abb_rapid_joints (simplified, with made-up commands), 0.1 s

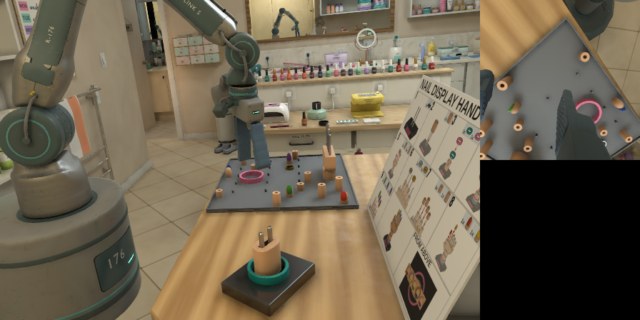R joints -24 19 118 7 46 -23, 432 198 992, -7 6 -100, -66 75 9, 78. Torso joints 190. Camera 688 -659 1291, -29 90 -33, 96 27 -10
MoveAbsJ [-23.6,19.2,117.7,6.7,45.7,-22.6], v10, fine, tool0;
g_MoveTo 77.9;
Set_torso [190.4];

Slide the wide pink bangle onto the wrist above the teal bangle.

MoveAbsJ [-30.1,21.9,117.1,8.9,42.3,-14.8], v400, fine, tool0;
